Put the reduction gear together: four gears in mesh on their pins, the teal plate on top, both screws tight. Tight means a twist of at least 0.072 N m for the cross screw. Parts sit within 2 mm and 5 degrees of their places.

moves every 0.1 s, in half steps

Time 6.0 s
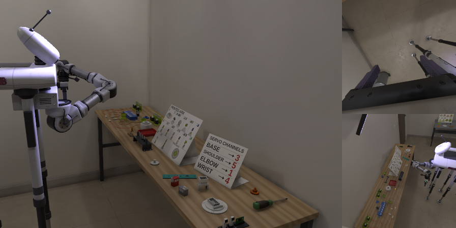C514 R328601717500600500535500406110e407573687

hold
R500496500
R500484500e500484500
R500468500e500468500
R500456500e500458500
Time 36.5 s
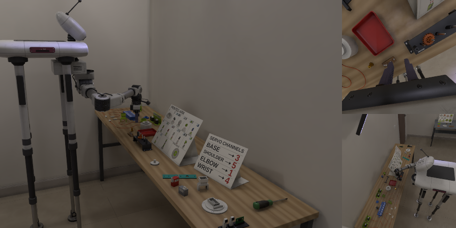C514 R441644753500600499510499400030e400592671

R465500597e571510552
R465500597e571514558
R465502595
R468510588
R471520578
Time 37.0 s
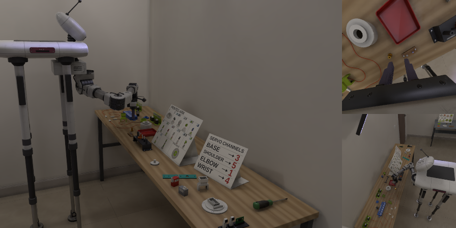C514 R432645779500600499510499400030e419594688

R477536563
R484548548
R490558531e509540523
R494558517
R497548506
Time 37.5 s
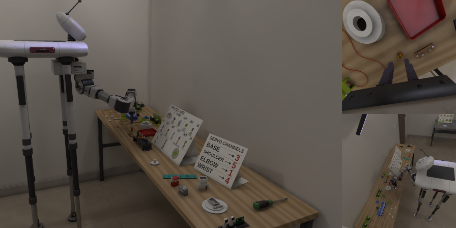C514 R428659788500600499510499400030e425602699

R498532500
R500516500
hold
hold
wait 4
R502500498
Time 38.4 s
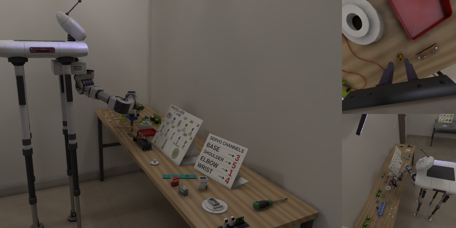C514 R428662788500600500510500400030e425603699

hold
R500500500
hold
R500502500
R500512496
R501524494
R502530496502500502500
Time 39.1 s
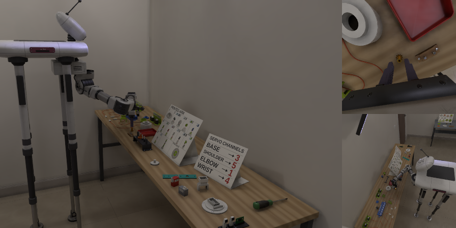C514 R428665787500600500510500400030e424604698

R500530498
R500526500
R500522500
R500514500
hold
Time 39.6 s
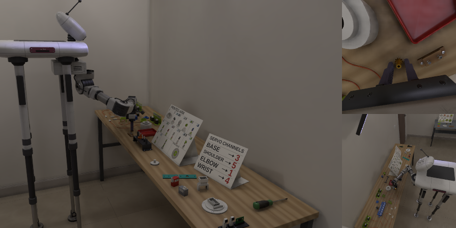C514 R429672787499600501510501400030e423607697

hold
R500498500500500500470
hold
R500500500
hold
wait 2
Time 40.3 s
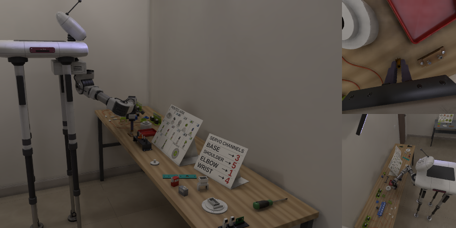C514 R429672787500600501510501400012e423607697

hold
hold
R500484500e500500500
R500464500e502492500
R500448500e506480499
R500440500e508474501
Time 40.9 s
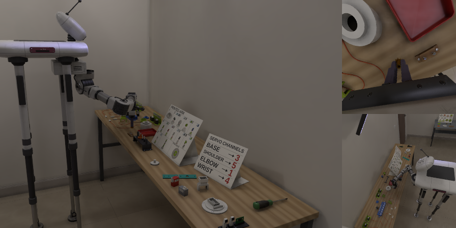C514 R429663787500600501510501400012e423605697

R500450500
R500466500
R500482500
hold
hold
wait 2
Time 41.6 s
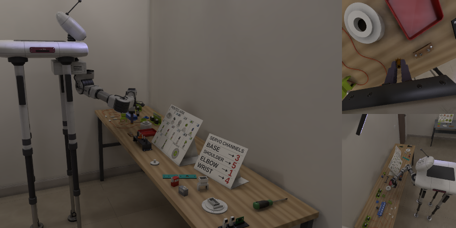C514 R428656787499600501510501400012e424601697

R500484500
R502468498
R505454487500506500500
R509450473498512500500
R518458451498524500500e473486457
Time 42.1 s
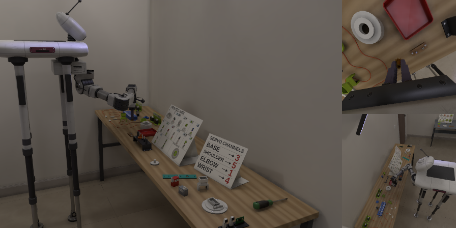C514 R429647784500600500506500400012e424596695

R526472430500534500500
R530484414500540500500
R533492405498544500500
R533496403498546500500
R535498403500546500500e427504444
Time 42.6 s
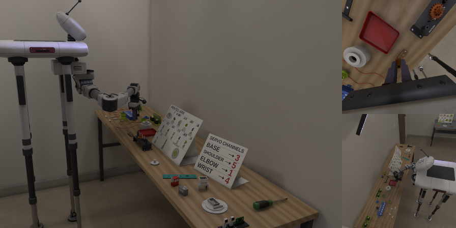C514 R437643761500600500468500405012e407594677

R535498403500546500500e430506454
R533498403498546500500e435500459
R533498405498546498500e442496469
R532500410498542498500e446498472
R524510433500532500500
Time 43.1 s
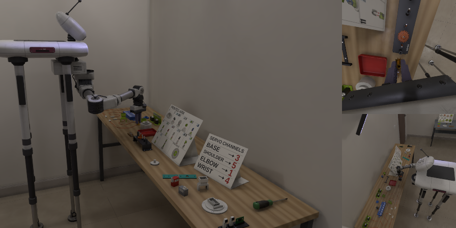C514 R446643735500600500431500427012e389595666

R515522458500520500500
R508528479498510500500
R503524492
R502514500
hold
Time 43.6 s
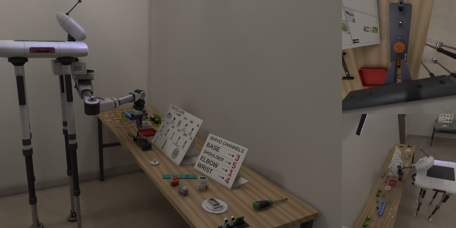C514 R449648729500600499425499434012e386597665

hold
hold
R500508500502490500500
R500516498502480500500
R500518498500484500500
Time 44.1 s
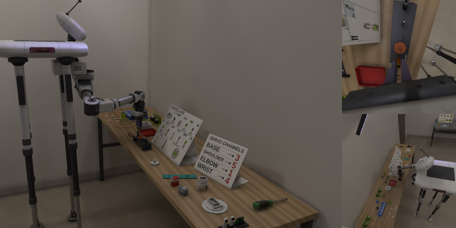C514 R449651729500600500431500428012e385597665

R500516500
R500514502
R500512500
hold
hold
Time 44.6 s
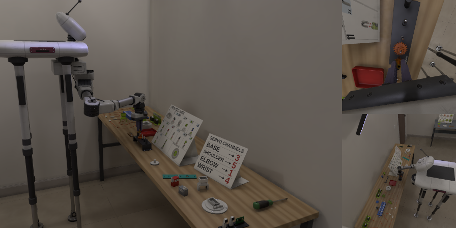C514 R449654729500600500432500427012e385599665

hold
R500514500
R500526500
R500530500e494518501
R500524500e496516502
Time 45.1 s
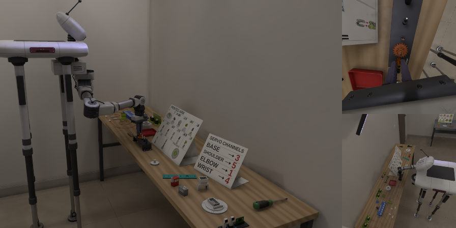C514 R448659729500600500431500427012e385601666

R500520500e496516502
R500516500e496510500
R500510500
hold
hold
R500504498500500500514
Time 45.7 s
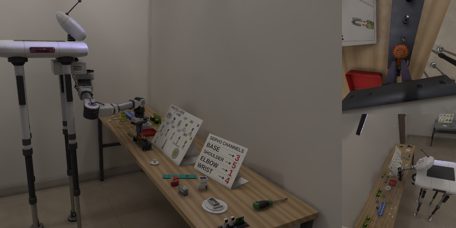C514 R448661729500600500432500427012e384603666

R500504498500500500506
hold
hold
hold
hold
hold
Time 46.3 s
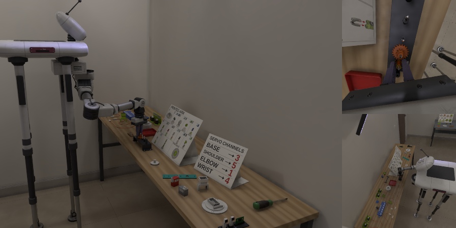C514 R448662729500600500431500427018e384603666

hold
R502482500
R500462502
R499444508
R500436516500500500522
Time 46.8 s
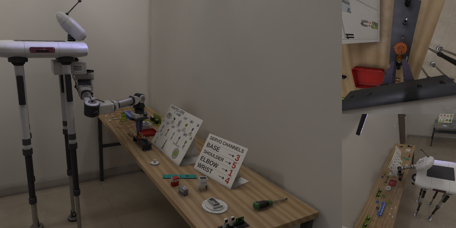C514 R448652730500600500431500427018e385600665

R500442534
R501454556
R499472579e562498531
R499490595
R498500603
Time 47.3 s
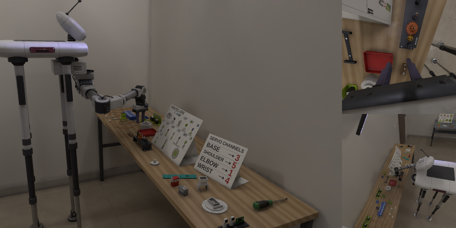C514 R449644750500600500431500427040e400596672

R498500605
R498500605
R498500605
R499500607e572506580
R501500607e566508583
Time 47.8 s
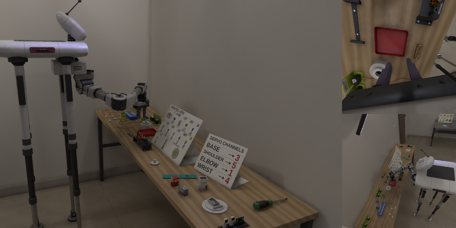C514 R448644779500600500431499427040e421596691

R500500605e561502587
R498500605e555496592
R498500605e547500591
R498500605
R498500605
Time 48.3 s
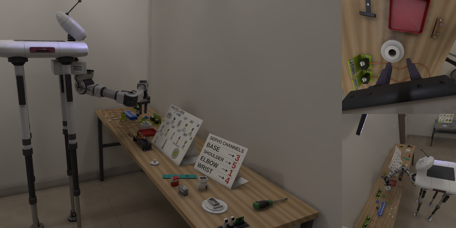C514 R448644808500600500431499427040e436595717

R498500605
R498500605
R498500605
R499500607e510496600
R501500607e502500604
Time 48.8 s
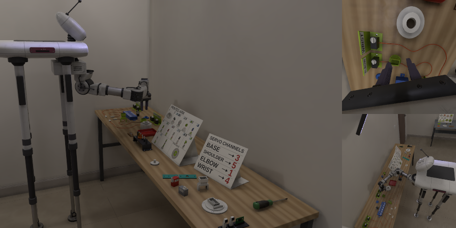C514 R448644837499600500431499427040e442593745

R500500605
R500500605
R500502605
R500504603
R501514591
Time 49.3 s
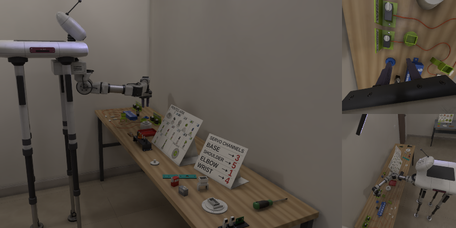C514 R448645866499600500431499427040e438591774

R501526578
R501542562
R501558546
R501566528
R502564516
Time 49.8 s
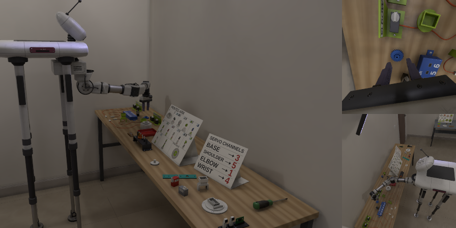C514 R447658879499600500431499427040e430595790

R503550506
R502534502
R500518500
hold
hold
hold
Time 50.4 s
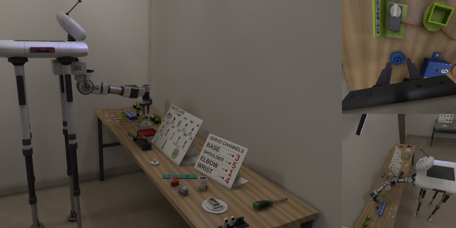C514 R448665879500600500431500427040e429598791

R502504502500506498500
R502510504500516498500
R500514504500522500500
R502518504500524500500
R502520502500518500500
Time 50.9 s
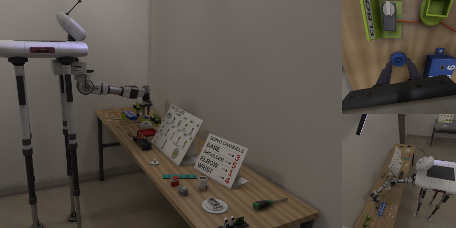C514 R448668880500600500421500438040e428600793

R502522502500510500500
R500522500
R500520500500502500500
R500512500
hold
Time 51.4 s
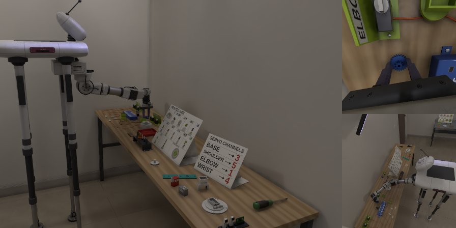C514 R448673880500600500418500442040e427602794

hold
R500500500500500500460
hold
hold
hold
hold
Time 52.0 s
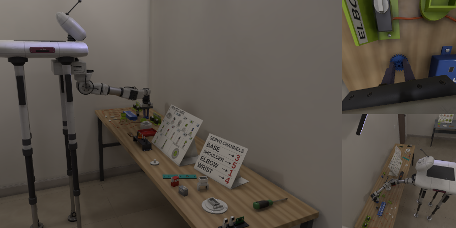C514 R448673880500600500418500442021e427602794

hold
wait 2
R500482500
R500460500
R500436500
R500420500e509470495
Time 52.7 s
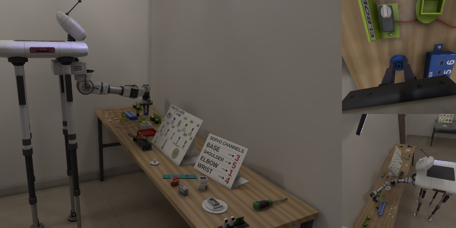C514 R448662880500600500418500442021e428598793

R500414500
R500424500
R500442500
R500462500
R500482500
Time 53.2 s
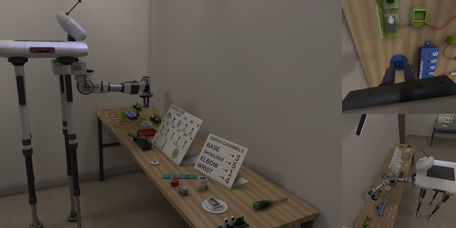C514 R448646880500600500418500442021e430590792

hold
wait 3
B500499500
B498496500
B497491500
B495486500
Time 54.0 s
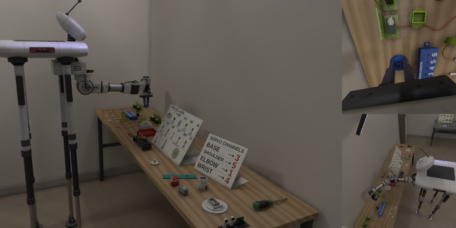C514 R448646879500600500418500442021e430590790

B493481500
B492476500
B491472500
B489469500
B488466500
